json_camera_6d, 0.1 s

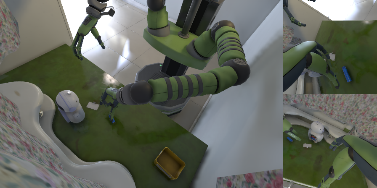R -238 -207 684, -5 68 74, -66 53 -53, 118, tips 15 -25 142, 23 108 144, 6 108 144. L -157 75 639, -47 70 54, 58 70 -41, 53, tips 16 6 144, 15 -90 144, 6 -34 81. Camera 644, 11 -56 -82
{"right": {"position": [-0.238, -0.207, 0.684], "rotation": [0.750, 0.513, -0.417, -0.659, 0.530, -0.534], "gripper": 0.118, "thumb": [0.015, -0.025, 0.142], "index": [0.023, 0.108, 0.144], "middle": [0.006, 0.108, 0.144]}, "left": {"position": [-0.157, 0.075, 0.639], "rotation": [0.663, -0.125, 0.738, 0.585, 0.703, -0.406], "gripper": 0.053, "thumb": [0.016, 0.006, 0.144], "index": [0.015, -0.090, 0.144], "middle": [0.006, -0.034, 0.081]}}

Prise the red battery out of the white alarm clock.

{"right": {"position": [-0.252, -0.166, 0.644], "rotation": [0.719, 0.465, -0.517, -0.694, 0.457, -0.556], "gripper": 0.118, "thumb": [0.015, -0.026, 0.142], "index": [0.023, 0.108, 0.144], "middle": [0.006, 0.108, 0.144]}, "left": {"position": [-0.176, 0.062, 0.643], "rotation": [0.544, -0.119, 0.831, 0.694, 0.620, -0.366], "gripper": 0.053, "thumb": [0.016, 0.008, 0.143], "index": [0.015, -0.090, 0.144], "middle": [0.006, -0.034, 0.081]}}
